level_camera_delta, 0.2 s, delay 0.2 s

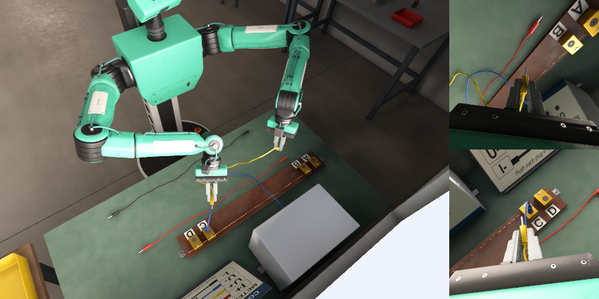R -35 943 425, 2 77 -64, -100 0 -3, 12. L 230 924 643, -2 95 -30, 87 -13 -47, 12. Base. Camera 1088, 1 83 56, 100 -1 0

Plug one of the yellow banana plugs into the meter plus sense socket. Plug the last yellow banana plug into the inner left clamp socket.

R598505533500478500488 L552500495481494513488 B500500500
